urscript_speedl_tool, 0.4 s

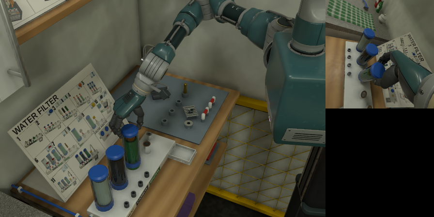R -119 763 816, 0 100 0, -88 0 -48, 49, tips 15 15 124, 23 80 125, 6 79 125, -10 43 56, -22 41 51. Base. Camera 962, -1 64 77, 100 2 0

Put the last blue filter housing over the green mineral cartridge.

speedl(in_tool([-0.001, 0.000, 0.013, 0.00, 0.00, 0.00]), a=5)
rq_move(162)
set_thumb([0.000, 0.000, 0.000])
set_index([0.000, 0.000, 0.000])
set_middle([0.000, 0.000, 0.000])
set_ring([0.000, 0.000, 0.000])
set_little([0.000, 0.000, 0.000])
set_base([0.000, 0.000, 0.000])
